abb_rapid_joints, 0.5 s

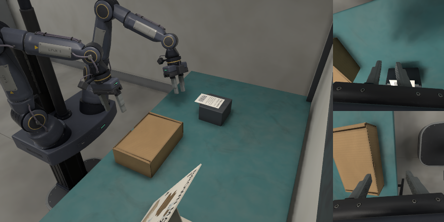R joints -78 18 -46 102 -13 64 -53, 395 -47 150, 26 0 -97, -97 0 -26, 75. L joints -31 20 -46 94 15 53 -40, 518 258 98, 32 -23 -92, 33 94 -12, 30. Torso joints 454. Base. Camera 987 -640 724, -42 69 -59, 87 49 -4
T_ROB_R: MoveAbsJ [-78.1,18.3,-46.3,102.0,-13.0,63.6,-53.4], vmax, fine, tool0;
T_ROB_R: g_MoveTo 74.7;
T_ROB_L: MoveAbsJ [-30.8,20.4,-46.0,93.6,15.5,52.6,-39.6], vmax, fine, tool0;
T_ROB_L: g_MoveTo 30.0;
Set_torso [453.8];
Set_base [0.0,0.0,0.0];

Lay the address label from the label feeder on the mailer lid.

T_ROB_R: MoveAbsJ [-78.1,18.3,-46.3,102.0,-13.0,63.5,-53.3], vmax, fine, tool0;
T_ROB_L: MoveAbsJ [-12.6,15.6,-19.8,108.6,2.2,20.6,-63.9], vmax, fine, tool0;
Set_base [0.0,-0.1,0.0];
